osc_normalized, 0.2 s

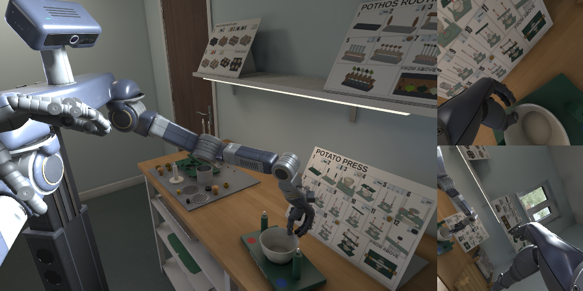R 321 -361 538, 67 23 -71, 36 73 58, 96, tips 15 -12 123, 21 106 124, 4 106 125, -13 107 122, -28 104 102. L 646 113 82, -31 -17 -94, -80 -48 35, 18, tips 15 -30 124, 23 -63 125, 6 -63 125, -10 -40 65, -21 -39 57. Base. Camera 569 -629 675, -19 91 -37, 98 18 -6

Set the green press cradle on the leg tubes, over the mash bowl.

[0.000, 0.000, 0.000, 0.000, 0.000, 0.000, -1.00, 0.000, 0.000, 0.000, 0.000, 0.000, 0.000, 0.000, 0.000, 0.000, 0.000, 0.000, 0.000, 0.000, 0.000, 0.000, -0.046, 0.205, 0.103, 0.006, -0.010, 0.075, 0.49, 0.000, 0.032, 0.000, 0.007, -0.030, 0.000, 0.000, -0.031, 0.000, 0.000, 0.000, 0.000, 0.000, 0.000, 0.000, 0.000, 0.000, 0.000]
